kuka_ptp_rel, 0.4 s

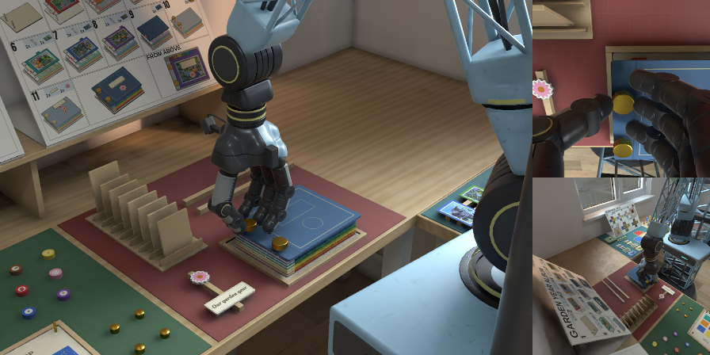R joints -26 16 -12 134 7 30 95, 489 117 72, 0 0 -100, 6 -100 0, 20, tips 0 -21 175, 30 16 176, 0 23 178, -30 17 176. Torso joints 360. Camera -335 735 747, 68 -54 -50, -62 -78 0

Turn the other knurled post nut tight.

PTP_REL {A1 -0.42, A2 0.04, A3 -0.83, A4 0.07, A5 0.99, A6 -0.25, A7 29.02}
GRIP(5.3)
